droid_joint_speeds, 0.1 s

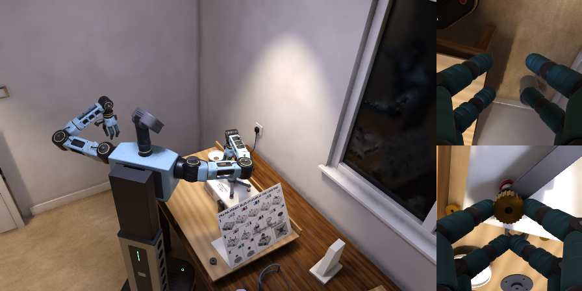R joints 74 66 -76 99 84 -90 -121, 479 -339 233, 0 0 -100, -89 46 0, 21, tips 18 -19 130, 19 18 131, -19 5 126, -19 -6 126. L joints 116 92 -88 124 -74 113 96, 331 372 399, 0 0 -100, 49 87 0, 28, tips 19 22 131, 19 -22 131, -19 -21 131, -19 21 131. Torso joints 757. Base. Camera -1129 -682 1607, 77 20 -60, 27 -96 3

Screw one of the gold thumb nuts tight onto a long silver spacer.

[0.14, 0.00, -0.14, -0.15, 0.06, 0.05, 1.96, 0.95, 0.000, 0.000, 0.000, 0.000, 0.000, 0.000, 0.000, 0.000, 0.000, 0.000, 0.000, 0.000, 0.01, 0.00, 0.01, -0.01, 0.01, 0.01, 0.00, 0.75, 0.000, 0.000, 0.000, 0.000, 0.000, 0.000, 0.000, 0.000, 0.000, 0.000, 0.000, 0.000, -0.004, 0.000, 0.000, 0.00]
